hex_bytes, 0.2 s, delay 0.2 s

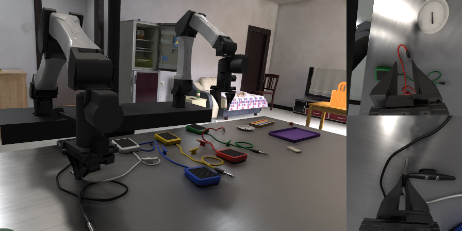R -198 275 542, -2 100 2, 66 0 75, 9. L 232 187 1062, 2 100 -8, 90 -5 -43, 32. Camera 1088, 2 22 98, 100 -7 0

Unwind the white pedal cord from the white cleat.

7507F16687EC7687CAFFF6FC8B684D7DF7E9678919
